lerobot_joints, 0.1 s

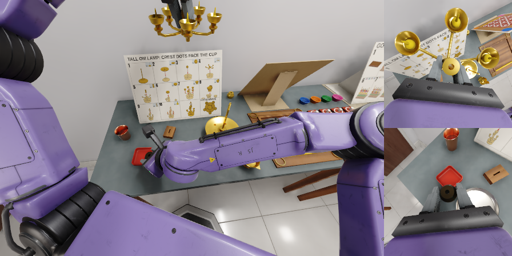R joints 114 3 84 121 55 51 47, 263 220 88, 17 69 -71, 97 -24 0, 41. L joints 150 27 58 66 94 104 -14, 578 192 391, 46 -10 -88, -21 -98 0, 29. Torso joints 608. Base. Head 18 52. Camera 123 24 497, 59 19 -79, 31 -95 0
{"right_j1.pos": 113.6, "right_j2.pos": 2.5, "right_j3.pos": 84.3, "right_j4.pos": 121.0, "right_j5.pos": 55.4, "right_j6.pos": 51.1, "right_j7.pos": 47.1, "right_grip.pos": 43, "left_j1.pos": 150.0, "left_j2.pos": 27.5, "left_j3.pos": 58.3, "left_j4.pos": 65.9, "left_j5.pos": 94.3, "left_j6.pos": 104.3, "left_j7.pos": -13.5, "left_grip.pos": 31, "t1.pos": 607.7, "forward.pos": 0.0, "left.pos": 0.0, "turn_left.pos": 0.0, "pan.pos": 17.9, "tilt.pos": 51.9}

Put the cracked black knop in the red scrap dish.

{"right_j1.pos": 113.6, "right_j2.pos": 1.8, "right_j3.pos": 84.4, "right_j4.pos": 120.3, "right_j5.pos": 55.3, "right_j6.pos": 51.1, "right_j7.pos": 47.1, "right_grip.pos": 33, "left_j1.pos": 150.4, "left_j2.pos": 27.5, "left_j3.pos": 58.4, "left_j4.pos": 66.0, "left_j5.pos": 94.2, "left_j6.pos": 104.5, "left_j7.pos": -13.5, "left_grip.pos": 0, "t1.pos": 608.1, "forward.pos": 0.0, "left.pos": 0.0, "turn_left.pos": 0.0, "pan.pos": 18.0, "tilt.pos": 51.7}
